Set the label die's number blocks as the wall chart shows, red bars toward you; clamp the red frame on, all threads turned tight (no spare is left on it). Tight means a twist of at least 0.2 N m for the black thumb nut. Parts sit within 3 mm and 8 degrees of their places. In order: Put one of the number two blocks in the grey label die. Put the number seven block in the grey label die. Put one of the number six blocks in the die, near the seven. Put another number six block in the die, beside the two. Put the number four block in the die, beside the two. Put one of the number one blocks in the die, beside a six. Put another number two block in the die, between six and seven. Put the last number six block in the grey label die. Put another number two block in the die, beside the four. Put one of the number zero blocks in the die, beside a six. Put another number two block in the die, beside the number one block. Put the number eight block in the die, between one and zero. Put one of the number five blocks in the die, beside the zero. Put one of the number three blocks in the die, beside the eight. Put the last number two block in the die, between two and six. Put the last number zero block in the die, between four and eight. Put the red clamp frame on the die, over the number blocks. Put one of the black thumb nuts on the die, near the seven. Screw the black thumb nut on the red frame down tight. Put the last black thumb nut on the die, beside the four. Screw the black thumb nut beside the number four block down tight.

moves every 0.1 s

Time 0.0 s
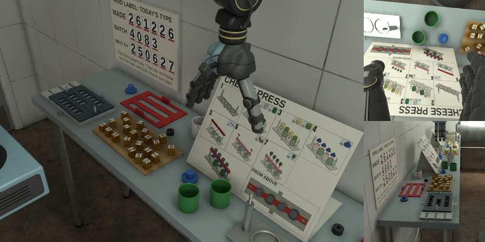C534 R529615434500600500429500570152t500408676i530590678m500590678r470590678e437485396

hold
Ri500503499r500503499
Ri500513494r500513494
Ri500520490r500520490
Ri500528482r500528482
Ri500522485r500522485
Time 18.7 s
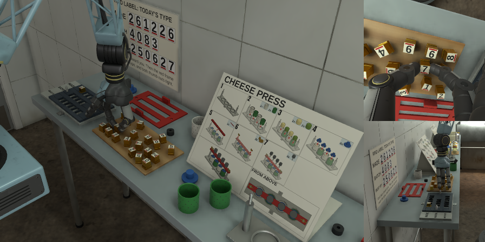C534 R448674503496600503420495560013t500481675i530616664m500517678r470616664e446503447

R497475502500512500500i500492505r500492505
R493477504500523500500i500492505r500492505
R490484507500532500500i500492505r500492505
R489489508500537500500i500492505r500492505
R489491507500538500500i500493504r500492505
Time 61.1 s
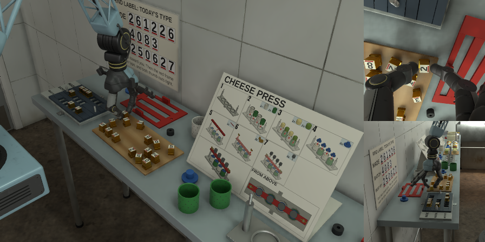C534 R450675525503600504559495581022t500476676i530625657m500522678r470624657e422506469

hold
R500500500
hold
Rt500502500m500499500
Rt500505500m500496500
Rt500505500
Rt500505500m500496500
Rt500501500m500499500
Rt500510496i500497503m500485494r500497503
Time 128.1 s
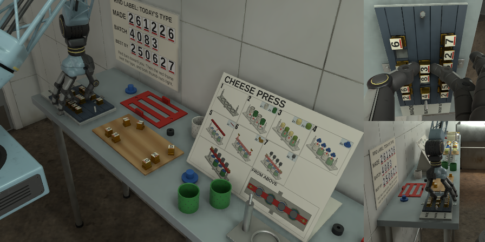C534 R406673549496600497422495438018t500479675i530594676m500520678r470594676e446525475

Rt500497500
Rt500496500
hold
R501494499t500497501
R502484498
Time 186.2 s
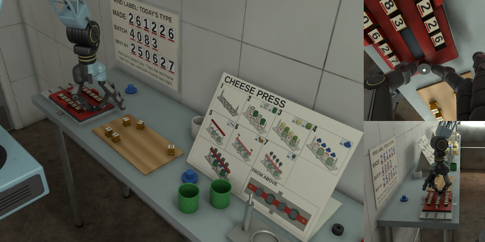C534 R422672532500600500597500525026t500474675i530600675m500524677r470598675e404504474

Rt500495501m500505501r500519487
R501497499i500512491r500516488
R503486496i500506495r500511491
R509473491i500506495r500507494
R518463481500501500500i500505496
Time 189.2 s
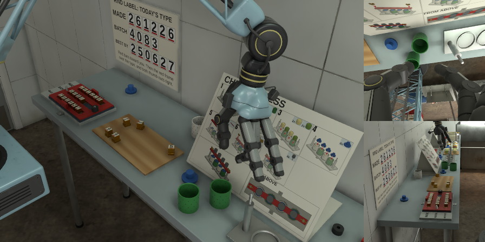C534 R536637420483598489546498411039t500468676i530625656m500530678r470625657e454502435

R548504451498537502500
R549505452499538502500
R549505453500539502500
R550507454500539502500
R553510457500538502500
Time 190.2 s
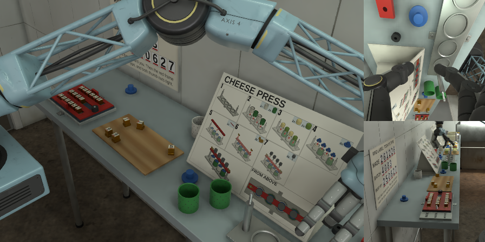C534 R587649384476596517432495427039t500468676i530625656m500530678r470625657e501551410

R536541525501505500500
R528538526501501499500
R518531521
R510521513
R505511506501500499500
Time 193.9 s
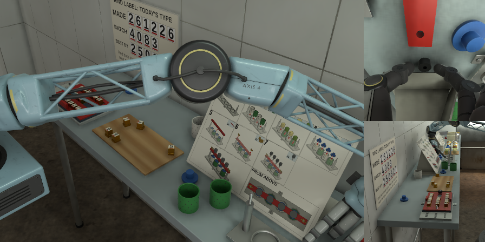C534 R602678399476595520427496431038t500468676i530625656m500529678r470625657e510579407

Rt500517499m500488498
Rt500518498m500488497
Rm500489498
Rm500488497
Rt500508498m500486496
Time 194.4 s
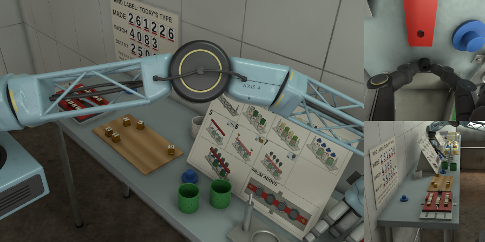C534 R602678399476595520427496431021t500477676i530625656m500521678r470625657e510579407

hold
hold
R498488498m500487496
R495475495
R487461486500501499500
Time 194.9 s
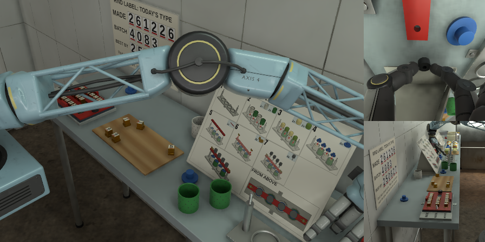C534 R600671398476595520427496432021t500477677i530625656m500521678r470625657e509574408

R477456477500502500500
R468454474
R461456477500499501500
R453460490500495501500
R446465503499491501500
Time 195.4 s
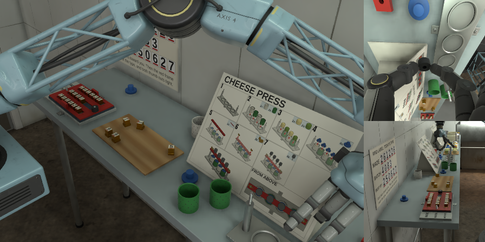C534 R584652388477595521428497431021t500477677i530625656m500521678r470625657e498545412

R443472519499488501500e463448531
R443479530499485501500e462454533
R445486537499484501500e462460532
R447490542499483502500
R449493545499483502500
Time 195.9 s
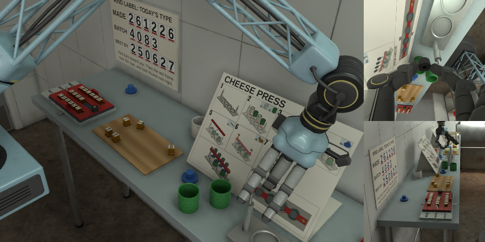C534 R555642403473595514447497415021t500477677i530625656m500521678r470625657e478520427

R450495548499483501500
R451496549500483501500
R452497549500483501500
R453499549500482501500
R453500551499482501500
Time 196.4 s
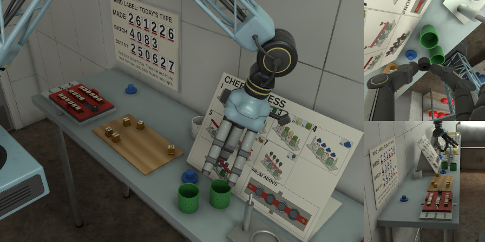C534 R528640431470595504478497402021t500477677i530625656m500521678r470625657e458507438

R454500551499483501500
R455500551500484501500
R455500550500483501500
R454500551500483501500
R454501551500483500500
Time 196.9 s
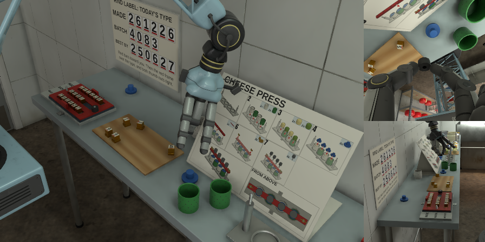C534 R504640458470595493509496400021t500477677i530625656m500521678r470625657e440499447

R455501551500484500500
R455501550500484501500
R455501551500483501500
R455500550501483501500
R454500550501484500500
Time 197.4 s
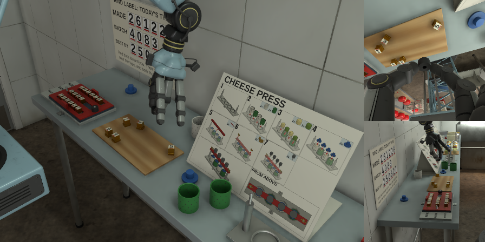C534 R481641484473595485538496408021t500477677i530625656m500521678r470625657e426497453

R454500549500484500500
R453499550500484501500
R453498548501484501500
R452497546501484500500
R450495545501483500500
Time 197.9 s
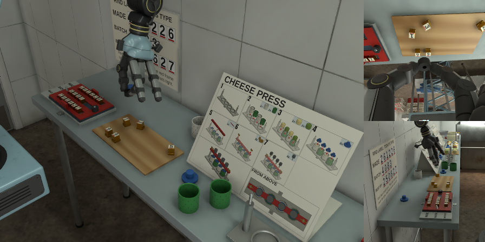C534 R459640507478595478561496421021t500477677i530625656m500521678r470625657e413497460

R448494544500482501500
R447495542500480501500
R445498540500478500500
R445503539501473500500
R446509540501469501500
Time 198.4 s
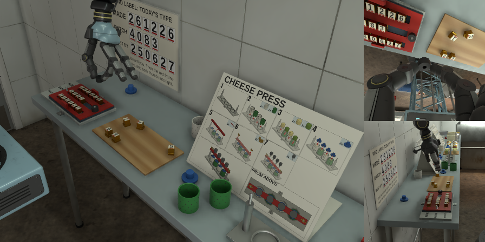C534 R428639531490595471590496456021t500477677i530625656m500521678r470625657e401499468

R449516541500467501500
R450520542500466500500
R451523542501464500500
R453524542501463500500
R455526543501463500500
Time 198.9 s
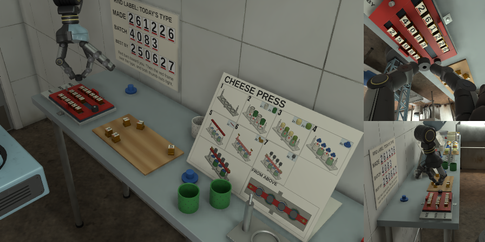C534 R403650553509595470598496519021t500477677i530625656m500521678r470625657e389511482

R456528543501464500500
R460527538501467501500
R465525533501471501500
R477521523501479500500
R486517514501488500500
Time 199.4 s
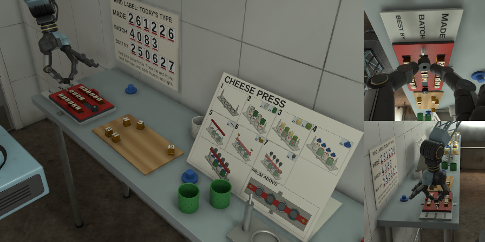C534 R385663570523595477576497564021t500477677i530625656m500521678r470625657e379525494

R495510506502495500500
hold
R500500499
hold
hold
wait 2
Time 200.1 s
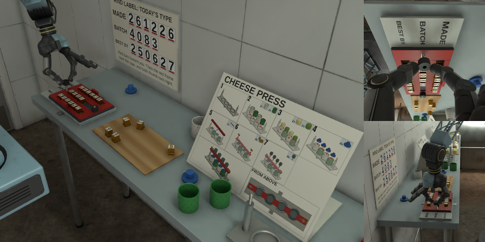C534 R385665571523595480575496566021t500477677i530625656m500521678r470625657e378526495

R501499500
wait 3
R500501499500500499500
R499503498500500498500
R497504498500500497500
R499504498500500497500
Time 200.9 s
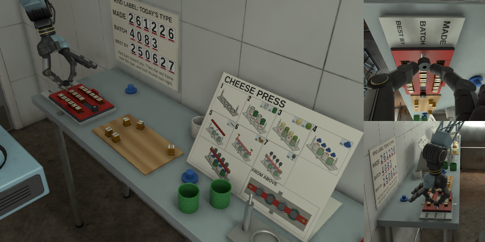C534 R384666571525595479575494566021t500477677i530625656m500521678r470625657e376527496

R501504497
R502505497
R500505499
R500505500
R500505500
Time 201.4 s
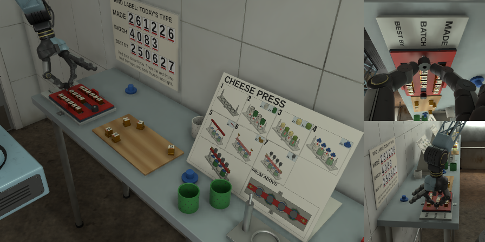C534 R385668570527594479575493566021t500477677i530625656m500521678r470625657e375528496

R500505500
R500506500
R501506499
R501503499
R500500500
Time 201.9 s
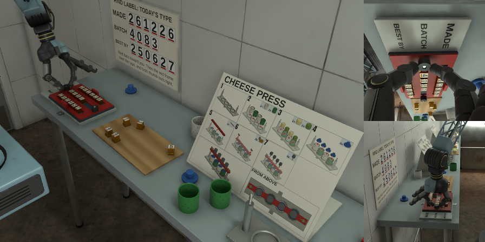C534 R384670570527594480575493566021t500477677i530625656m500521678r470625657e375529497

R501500500
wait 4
Rt500506498m500491497
Rt500502499m500497499
R501500499t500499500m500501500
hold
Rt500499500m500501500
Rt500499500m500501500
Rt500497500m500503500
Rt500493499m500506500
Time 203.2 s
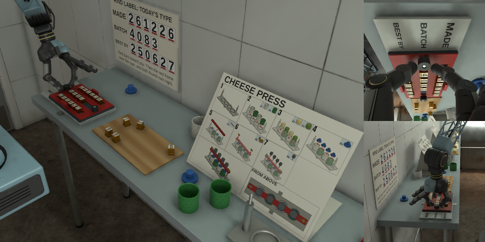C534 R385670570527594479575493566027t500473677i530625656m500524678r470625657e375529497

Rt500494499
Rt500497499m500503500
hold
Rt500501500
hold
Rt500501500
R500500500502499503500
R499503501509498513500e519482489
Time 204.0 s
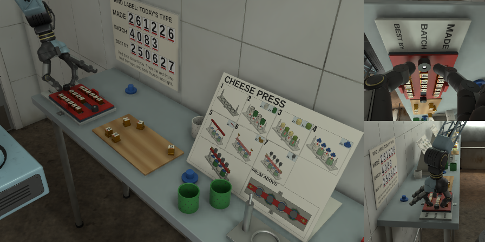C534 R384671570524595482574494567035t500470676i530625656m500528678r470625657e375529497

R500505502516497523500e533472482
R498503501517497523500e532474482
R488500498
R486500494
R498500490501500501500
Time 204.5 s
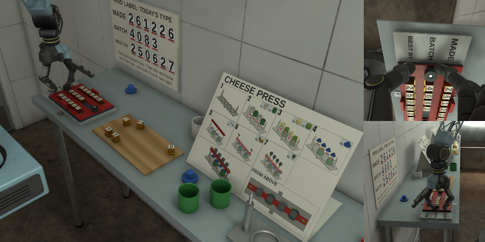C534 R380672570501600500572499569038t500470676i530625656m500531679r470625657e384519490

R513500485m500497500
R516500479
R516500487m500492499
R524500507m500490498
R522501521
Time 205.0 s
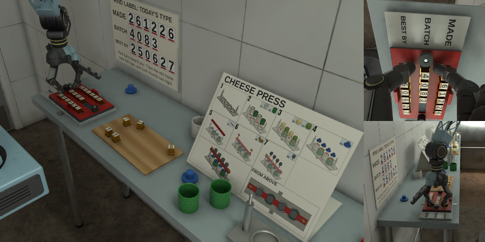C534 R390672568500600500572499569033t500470676i530625656m500526678r470625657e389517488

R505501522m500499500
R488500517m500502500
R484500521
R484501515t500508498
R479500494t500510498
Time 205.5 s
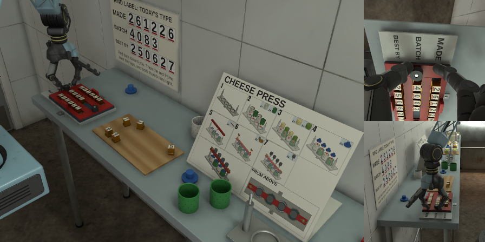C534 R384672575500600500572500569037t500468676i530625656m500527678r470625657e387522492

R480499478t500509498
R495499478t500502499
R512500482t500499500
R516501479m500495499
R516500486m500493499
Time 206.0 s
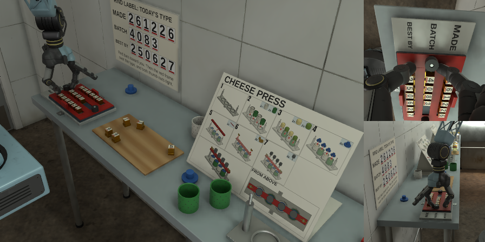C534 R384672566500600500572499569039t500471675i530625656m500533679r470625657e386517488

R522500508m500492499
R521501522
R505500522m500499500
R489499517m500501500
R484500522
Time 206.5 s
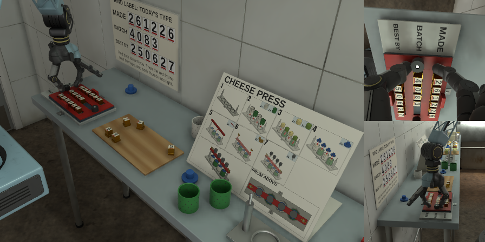C534 R387672573500600499572500570040t500463677i530625656m500526678r470625657e389520491

R484500515t500508499
R479500494t500510498
R480499478t500509498
R495499478t500503499
R511500482t500499500
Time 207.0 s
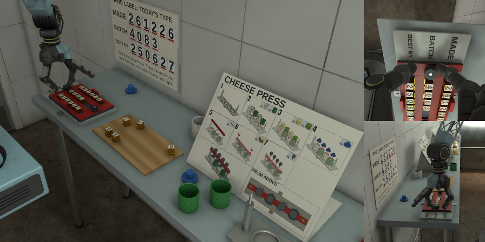C534 R381672569501600501572499569037t500472675i530625656m500532679r470625657e384518490

R516501479
R516500486t500498501m500493499
R523500507m500492499
R521500522m500495499
R505500522m500499500
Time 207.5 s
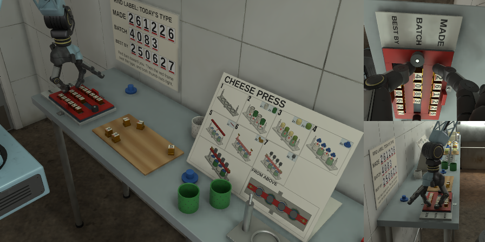C534 R391672569500600500572500569033t500470676i530625656m500526678r470625657e390518489

R488500517m500501500
R484500522
R484501515t500508498
R479500494t500510498
R479499478t500509498
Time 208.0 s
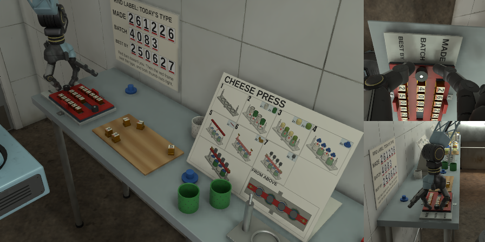C534 R381672572500600500572500569033t500470676i530625656m500527678r470625657e386521492

R495499478t500503499
R512500482t500499500
R516501479
R516500487m500493499
R523500508m500492498
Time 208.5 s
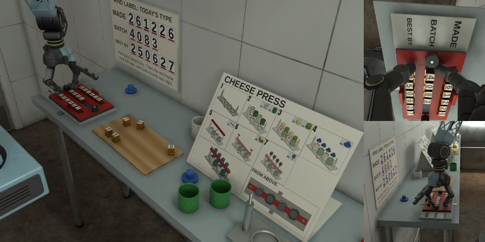C534 R385672565500600501572499569036t500471675i530625656m500531679r470625657e387516487

R522501522
R504500521m500499500
R488499517m500501500
R484500522
R484500515t500508499m500501500
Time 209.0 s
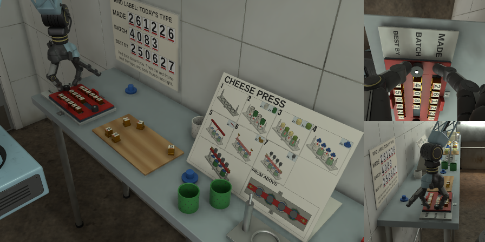C534 R386672574500600499572500570040t500463677i530625656m500527678r470625657e388521492

R478500494t500510498
R479499478t500509498
R495499478t500502499
R512500483t500499500
R517501479
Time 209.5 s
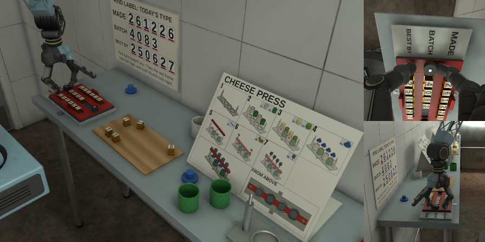C534 R382672568501600501572499569038t500472675i530625656m500533679r470625657e385518489

R516500486m500493499
R522500507m500492499
R521501522
R505501522m500499500
R489499517m500501500
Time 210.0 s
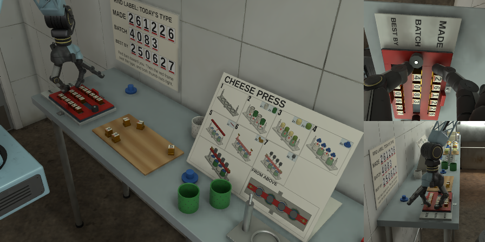C534 R390672570500600499572500569036t500466676i530625656m500525678r470625657e390519490

R484499522m500502500
R490500515t500508499
R497500492t500510499
R500499478t500511498
R501500484t500509498
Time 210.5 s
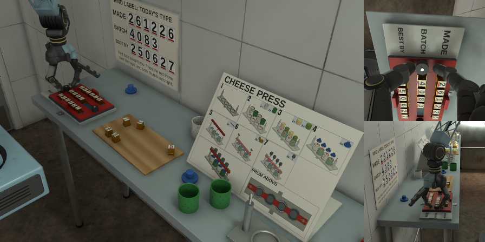C534 R386672570500600500572500569032t500472676i530625656m500527678r470625657e387520490

R500500495t500505499
Rt500499500
Rt500497500
Rt500496501
hold
R499500500
